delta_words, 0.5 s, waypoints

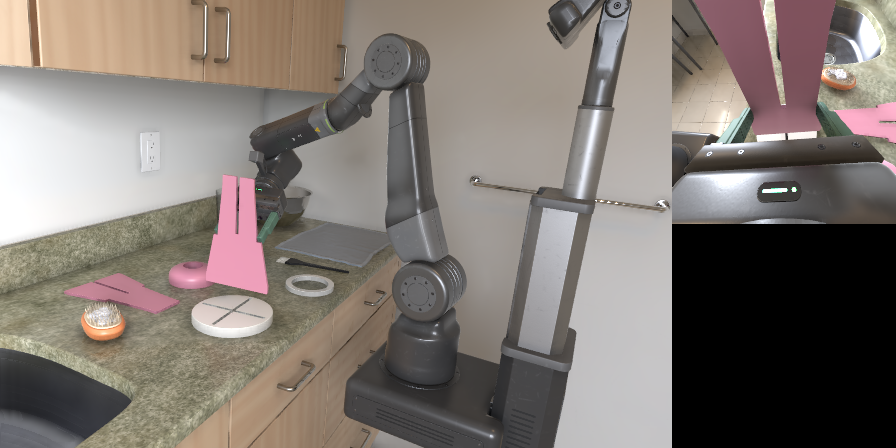R -178 294 1014, -28 58 -77, -94 0 34, 91. Base. Camera 479, 2 25 97, 100 -8 0

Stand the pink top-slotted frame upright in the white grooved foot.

R down 31 near 15 tipnear 1 close 10 B500500500
